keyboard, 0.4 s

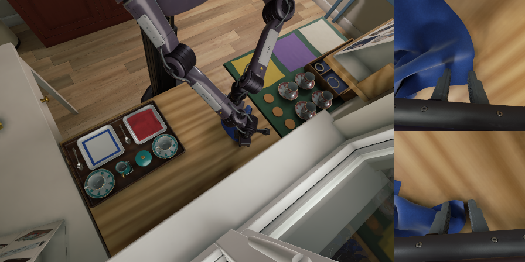R 324 871 288, 18 98 0, -2 0 -100, 28. L 259 872 441, 0 100 0, -95 0 31, 26. Base. Camera 886, 11 93 35, 99 -12 0

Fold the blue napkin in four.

R> f1 x6 L> x3
